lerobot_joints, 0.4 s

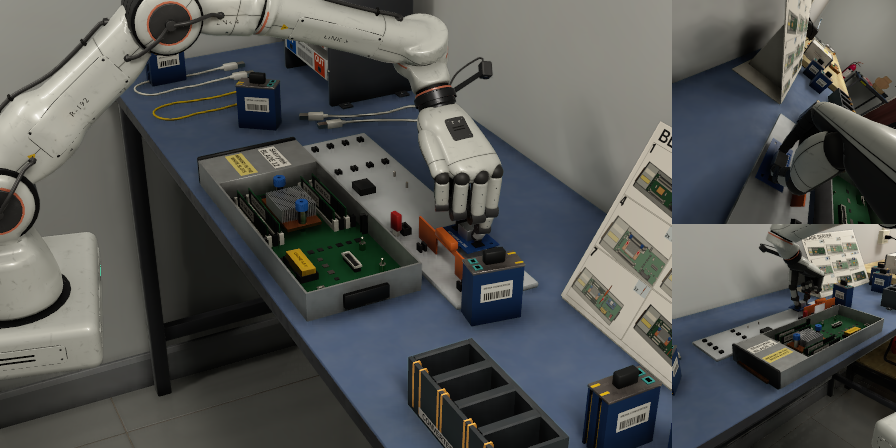R joints -9 43 68 -64 84 76, 774 -22 925, 0 -1 -100, 23 -97 1, 11, tips 21 42 176, 22 87 178, 9 62 99, -14 57 89, -30 56 79. Torso joints 472. Base. Camera 286 -1494 1805, 16 86 -49, 98 -19 -2
{"j1.pos": -8.9, "j2.pos": 42.8, "j3.pos": 68.0, "j4.pos": -64.0, "j5.pos": 83.7, "j6.pos": 75.6, "grip.pos": 8, "thumb_x.pos": 21.4, "thumb_y.pos": 42.0, "thumb_z.pos": 176.2, "index_x.pos": 21.9, "index_y.pos": 87.0, "index_z.pos": 177.8, "middle_x.pos": 9.1, "middle_y.pos": 61.9, "middle_z.pos": 99.1, "ring_x.pos": -13.7, "ring_y.pos": 56.9, "ring_z.pos": 88.5, "little_x.pos": -29.7, "little_y.pos": 56.1, "little_z.pos": 79.5, "t1.pos": 472.3, "forward.pos": 0.0, "left.pos": 0.0, "turn_left.pos": 0.0}

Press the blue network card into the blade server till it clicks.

{"j1.pos": -8.9, "j2.pos": 42.7, "j3.pos": 68.0, "j4.pos": -64.0, "j5.pos": 83.9, "j6.pos": 75.5, "grip.pos": 0, "thumb_x.pos": 22.4, "thumb_y.pos": 56.6, "thumb_z.pos": 172.4, "index_x.pos": 23.9, "index_y.pos": 73.5, "index_z.pos": 173.4, "middle_x.pos": 9.2, "middle_y.pos": 61.9, "middle_z.pos": 92.6, "ring_x.pos": -14.6, "ring_y.pos": 58.0, "ring_z.pos": 81.9, "little_x.pos": -29.5, "little_y.pos": 57.5, "little_z.pos": 74.2, "t1.pos": 472.4, "forward.pos": 0.0, "left.pos": 0.0, "turn_left.pos": 0.0}
